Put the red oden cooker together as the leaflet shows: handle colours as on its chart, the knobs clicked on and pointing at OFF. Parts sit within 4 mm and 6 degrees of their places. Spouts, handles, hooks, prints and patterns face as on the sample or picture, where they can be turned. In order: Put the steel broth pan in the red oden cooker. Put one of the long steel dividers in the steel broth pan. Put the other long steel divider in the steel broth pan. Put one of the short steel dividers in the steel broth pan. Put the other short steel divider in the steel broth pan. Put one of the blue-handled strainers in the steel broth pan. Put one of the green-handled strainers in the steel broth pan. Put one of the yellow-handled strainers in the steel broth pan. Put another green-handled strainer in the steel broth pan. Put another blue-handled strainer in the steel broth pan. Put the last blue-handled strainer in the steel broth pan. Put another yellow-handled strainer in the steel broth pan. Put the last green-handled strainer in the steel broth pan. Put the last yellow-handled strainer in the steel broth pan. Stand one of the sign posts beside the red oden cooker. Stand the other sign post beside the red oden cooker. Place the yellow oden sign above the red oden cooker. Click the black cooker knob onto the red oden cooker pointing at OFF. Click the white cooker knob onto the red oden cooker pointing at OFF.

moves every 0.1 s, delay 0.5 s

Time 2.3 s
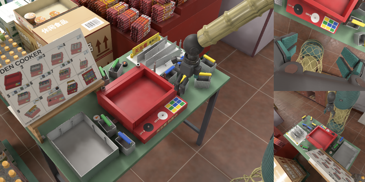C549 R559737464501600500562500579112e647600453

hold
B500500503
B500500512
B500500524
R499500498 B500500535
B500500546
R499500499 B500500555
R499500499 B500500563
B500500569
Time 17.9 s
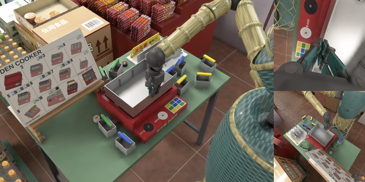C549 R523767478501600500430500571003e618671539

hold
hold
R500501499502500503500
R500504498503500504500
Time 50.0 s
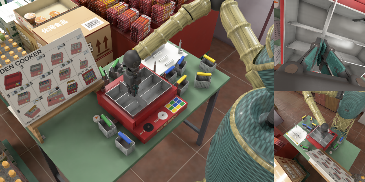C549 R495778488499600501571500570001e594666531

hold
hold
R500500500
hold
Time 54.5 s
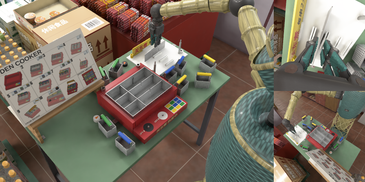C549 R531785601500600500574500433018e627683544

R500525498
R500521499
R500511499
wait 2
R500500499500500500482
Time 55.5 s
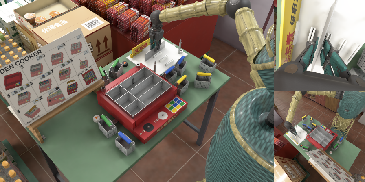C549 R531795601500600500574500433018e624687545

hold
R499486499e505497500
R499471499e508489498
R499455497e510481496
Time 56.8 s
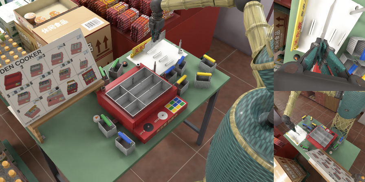C549 R529769592499600501576501436001e632674542

R489497443499468500500e496496498
R489496444499469500500e493495498
R489497444500469500500e490495498
R489497443500469500500e487495497
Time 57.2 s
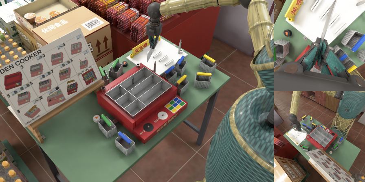C549 R525765568500600501595500470001e635669540

R489497443499469500500e485495497
R489496444499470500500e482495496
R490497447499477500500e480494495
R491499453500486500500e480495495
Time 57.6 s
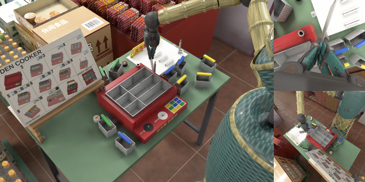C549 R520763544500600500598500517001e634667539

R494505468500493500500
R497511483
R499509495
R500504499499500500500
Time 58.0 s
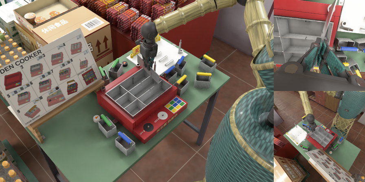C549 R516762519500600501580500560001e627664538

hold
hold
hold
hold
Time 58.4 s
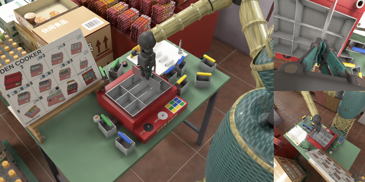C549 R513764505500600501571499571001e620663536

hold
hold
R500505500
R500510500
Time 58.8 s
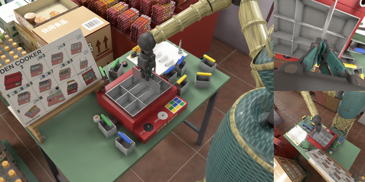C549 R513765505500600500571500571001e620663537

R500512500
R500510499500500501500
R500509499
R501509499e497507502
R500510499e498507503
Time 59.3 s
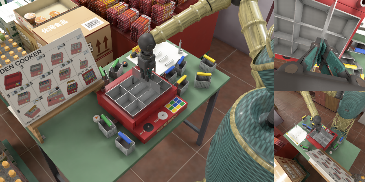C549 R513767505500600500571500571001e619664537

R500511500e497506502
R500514500e495506501
R500519499e494508502
R500521499e493509502
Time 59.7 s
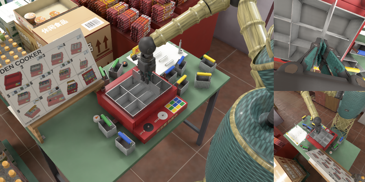C549 R513772505499600500571500570001e618665537

R500520500e493509502
R500515500e494507501
R500509499e497504501
R500503499
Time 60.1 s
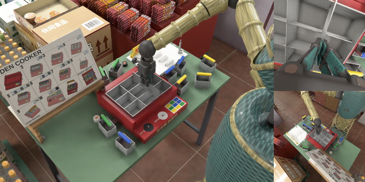C549 R513778505499600500571500571001e617668538

R500501500
hold
hold
R500500500
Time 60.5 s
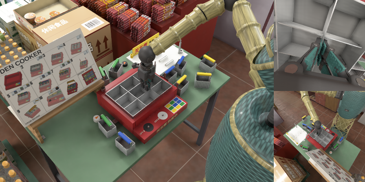C549 R513786505500600500571500571001e614672539

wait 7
R500500499500500500510
R500500499500500500509
hold
hold
R500496500
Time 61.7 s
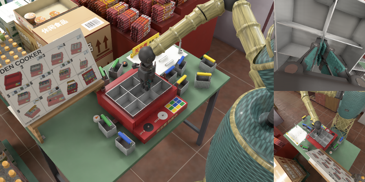C549 R513786505500600500571500571001e614672539

R500486500
R501476501
R504472503e514490499
R508474508500497500527e520494501
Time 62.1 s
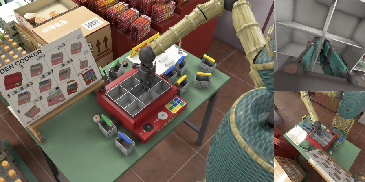C549 R513786505500600500571500571015e614672539

R516485516500487500500e526501504
R522496521500477500500e531509507
R523500522500472499500e529512507
R521501521501470500500e528512506
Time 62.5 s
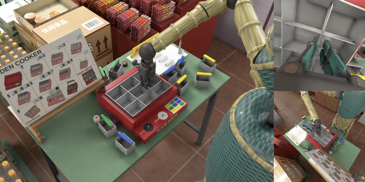C549 R514779505499600500571500571015e616669538

R519500520501469500500e527511505
R520500519500468500500e526511504
R520501519500469499500e526512504
R520501520501469499500
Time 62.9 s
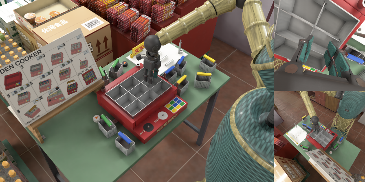C549 R521773513499600500552501585042e627669540

R520501520501468500500
R520500519500469500500
R521500519500469500500e527513501
R520500520501469500500e525512500
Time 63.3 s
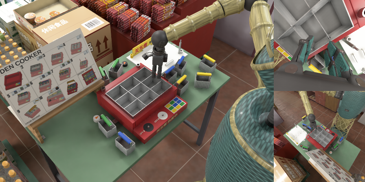C549 R530774522499600499507501600042e640674542

R522501522501471500500e526512499
R522502521501475500500e526511498
R516506515500485500500e517510499
R509510509e508507500
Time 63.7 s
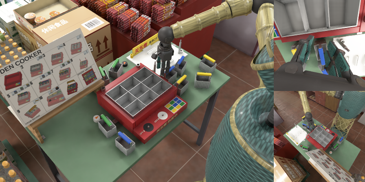C549 R539774530500600500461500592042e651679543

R504508504e502505501
hold
hold
hold
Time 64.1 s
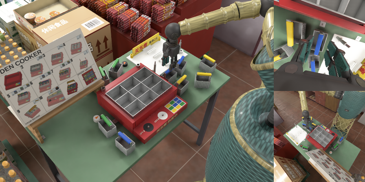C549 R548775539499600500428499569042e663684543

R499510499
R499521499
R500524499
R500520500501499500500
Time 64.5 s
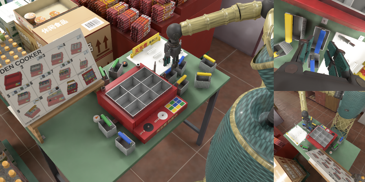C549 R550778541500600500427500568042e665687543

R500511499
R500503499500500500500
hold
R500499499500500500460
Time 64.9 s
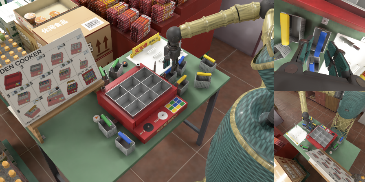C549 R550783541500600500427500568042e664688543

R500499499500500500460
R500499500500500500461
hold
hold
hold
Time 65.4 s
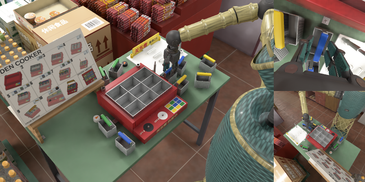C549 R550788541500600500427500568042e662689544

hold
hold
R499488499
R499474499e507494497
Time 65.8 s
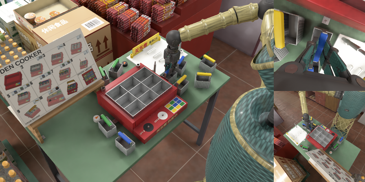C549 R550788541500600500427500568016e662689544

R500458499e510492496
R499448499e510488495
R493444497e501482495
R484448494e490481497
R470461489500501499500
R457475485
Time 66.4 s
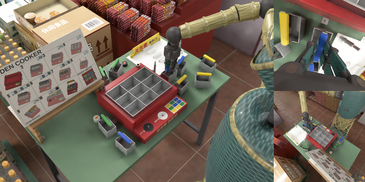C549 R550781541500600500427500568016e664687543

R449490482500502500500
R446498480e444484499
R448502480500502501500e446491498
R452504483500502501500e450493496
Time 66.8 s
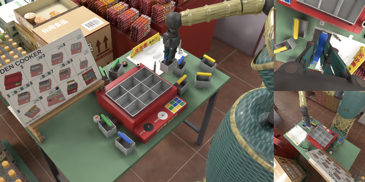C549 R545758539500600500427500568016e665681541

R464503487e462495496
R478502491e478498498
R491501496
hold
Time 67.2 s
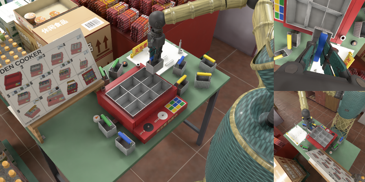C549 R523754532501600500428501570016e643671541

hold
hold
R500506499
R500514500499500501500
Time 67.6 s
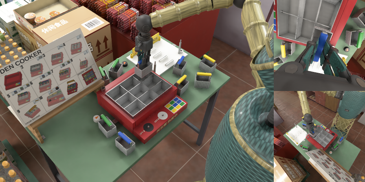C549 R510755527501600500429500571016e626669540

R500520500
R500524500e497511503
R500526499e495512503
R500526498e495511503
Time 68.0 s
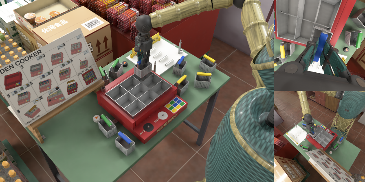C549 R510755527500600500429500571016e625669540

R500523498e495509503
R501519499e496508502
R500514499e497505501
R500509499e498504501
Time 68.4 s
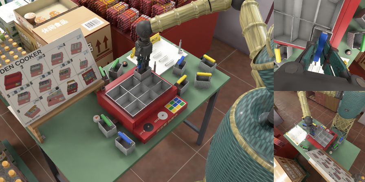C549 R510765527499600499429500571016e624672541

R500503499
hold
hold
R500500500500500500500
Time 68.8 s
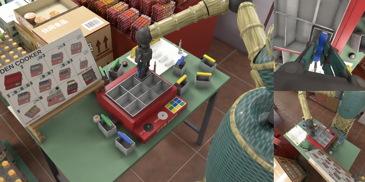C549 R510775527499600499429500571016e622676542

hold
hold
hold
R500500499500500500516
hold
